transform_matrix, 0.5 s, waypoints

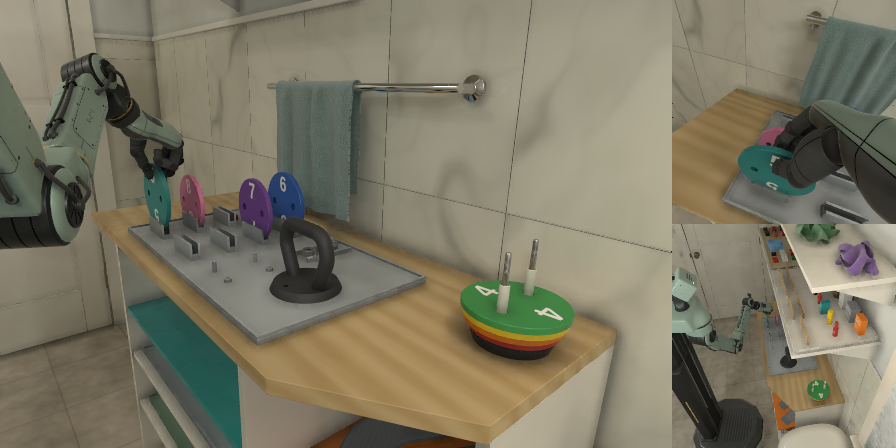R 344 654 158, -4 42 -91, 99 17 3, 4, tips 20 43 148, 33 65 150, 9 66 149, -13 50 71. Base. Camera 225 -427 345, 45 84 -29, 88 -47 1
matrix: -0.162 0.986 -0.043 0.344 0.893 0.165 0.419 0.654 0.420 0.030 -0.907 0.158; gripper: 0.004; thumb: 0.020 0.043 0.148; index: 0.033 0.065 0.150; middle: 0.009 0.066 0.149; ring: -0.013 0.050 0.071
base: 0.000 0.000 0.000

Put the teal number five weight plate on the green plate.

matrix: -0.094 0.996 -0.010 0.377 0.901 0.089 0.424 0.565 0.423 0.031 -0.906 0.222; gripper: 0.000; thumb: 0.024 0.077 0.132; index: 0.027 0.048 0.142; middle: 0.007 0.049 0.140; ring: -0.013 0.051 0.067
